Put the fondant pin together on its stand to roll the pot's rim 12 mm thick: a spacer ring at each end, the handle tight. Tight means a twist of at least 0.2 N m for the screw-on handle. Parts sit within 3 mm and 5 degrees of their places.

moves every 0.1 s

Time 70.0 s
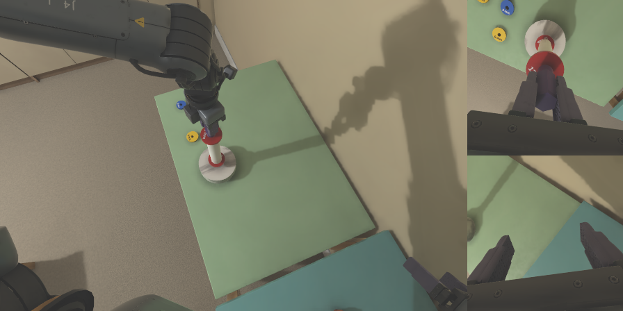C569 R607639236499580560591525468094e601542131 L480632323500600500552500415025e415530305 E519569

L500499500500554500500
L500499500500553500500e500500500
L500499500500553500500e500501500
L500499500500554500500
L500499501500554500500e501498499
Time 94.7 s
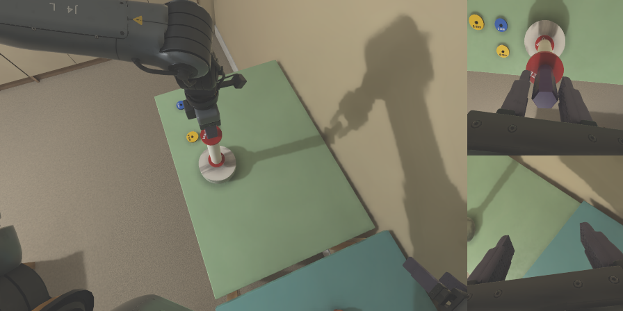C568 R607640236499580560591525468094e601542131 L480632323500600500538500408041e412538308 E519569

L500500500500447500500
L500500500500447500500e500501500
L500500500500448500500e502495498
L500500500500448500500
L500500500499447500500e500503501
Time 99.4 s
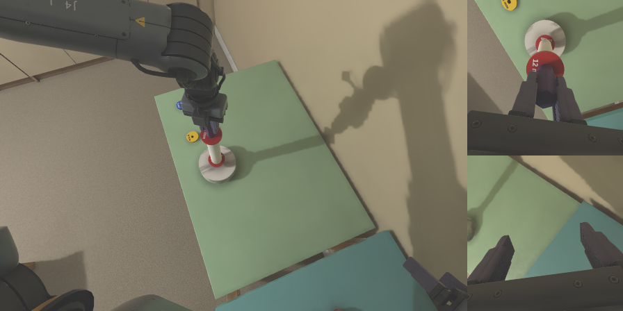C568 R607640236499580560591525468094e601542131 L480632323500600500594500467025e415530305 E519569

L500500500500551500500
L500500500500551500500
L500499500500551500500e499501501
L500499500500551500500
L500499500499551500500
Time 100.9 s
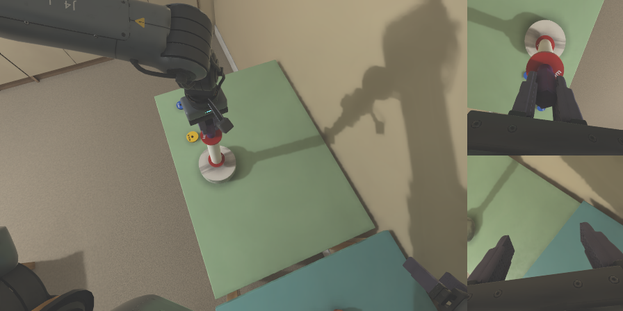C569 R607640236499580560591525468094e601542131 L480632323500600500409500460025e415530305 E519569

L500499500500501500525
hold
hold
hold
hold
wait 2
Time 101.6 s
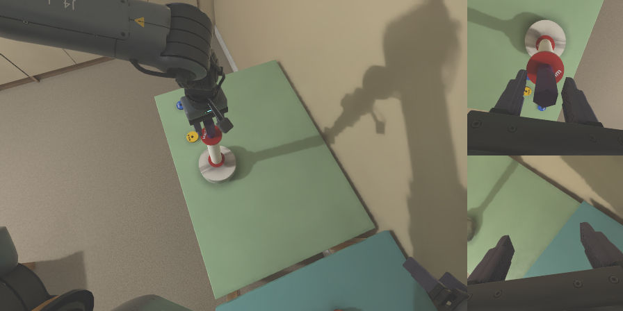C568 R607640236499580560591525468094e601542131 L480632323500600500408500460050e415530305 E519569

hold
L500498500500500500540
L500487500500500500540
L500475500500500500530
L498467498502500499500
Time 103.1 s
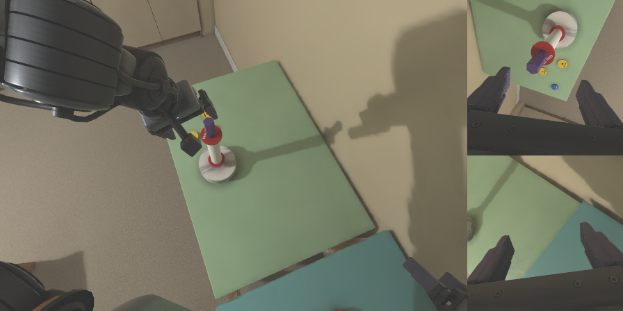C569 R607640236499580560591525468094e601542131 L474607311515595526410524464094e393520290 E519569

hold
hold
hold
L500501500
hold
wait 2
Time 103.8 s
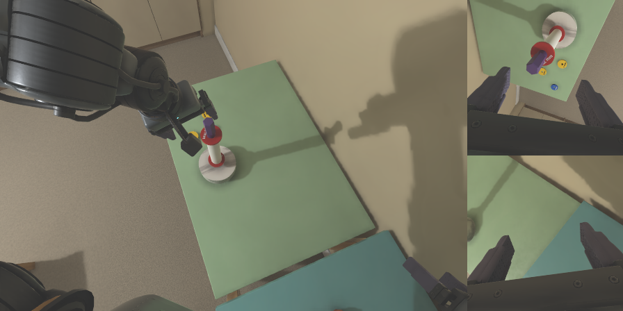C568 R607640236499580560591525468094e601542131 L474607312515596525410523464094e393520290 E519569

hold
hold
hold
hold
hold
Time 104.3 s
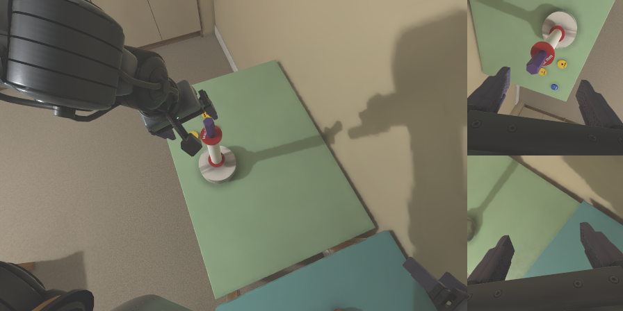C568 R607640236499580560591525468094e601542131 L474607312515596525410523464094e393520290 E519569

done
